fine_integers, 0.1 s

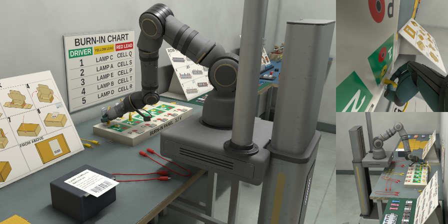R 546 10 47, 78 -22 -59, 26 96 -1, 1, tips 14 29 90, 16 47 92, 5 37 53. Base. Camera -308 905 499, 51 -80 -32, -84 -54 2
54604,979,4710,2899,21869,-1565,98,1411,2863,9007,1556,4700,9192,529,3742,5253,0,0,0

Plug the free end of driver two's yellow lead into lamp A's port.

54605,1012,4782,2901,21877,-1568,0,1465,3463,8657,1656,4098,8794,530,3745,5246,24,8,2
